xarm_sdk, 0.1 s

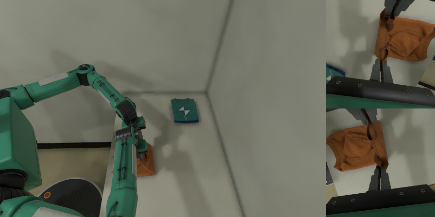R 557 -200 182, 25 0 -97, 89 -39 23, 4. L 602 -92 183, 21 -16 -96, -90 35 -25, 4. Base. Camera 403 -634 1018, 36 58 -73, 87 -49 4
right.set_servo_cartesian([557.2, -200.0, 182.4, 166.5, -5.3, 67.9])
right.set_gripper_position(29)
left.set_servo_cartesian([602.1, -92.0, 182.7, -165.3, -4.3, -112.4])
left.set_gripper_position(32)
base.move(0.0, 0.0, 0.0)

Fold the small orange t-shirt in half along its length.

right.set_servo_cartesian([538.5, -192.9, 173.5, 165.1, -5.2, 68.1])
right.set_gripper_position(0)
left.set_servo_cartesian([583.7, -83.8, 173.8, -164.3, -4.5, -112.4])
left.set_gripper_position(1)
base.move(0.2, 0.1, 0.0)
